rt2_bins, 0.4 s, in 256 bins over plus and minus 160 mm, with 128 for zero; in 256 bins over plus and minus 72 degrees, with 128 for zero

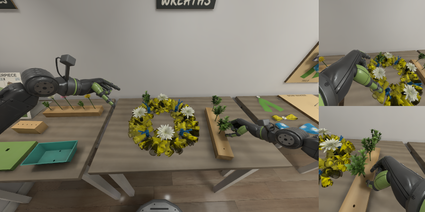R 441 -359 70, 14 56 -82, 98 -20 3, 16, tips 16 25 125, 15 70 125, 6 43 75, -10 40 66, -22 39 60. L 492 195 268, 6 -70 -71, -100 -9 0, 72, tips 15 12 123, 15 -105 124, 6 -43 75, -10 -40 66, -21 -39 59. Base. Camera 105 -1 543, 75 0 -66, 0 -100 0

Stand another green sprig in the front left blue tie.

0 130 145 127 124 126 128 228 128 131 128 128 126 128 128 128 128 128 128 127 128 128 128 128 128 128 128 128 128 64 128 128 128 128 128 128 128 128 128 128 128 128 128 128 128 128 128 128
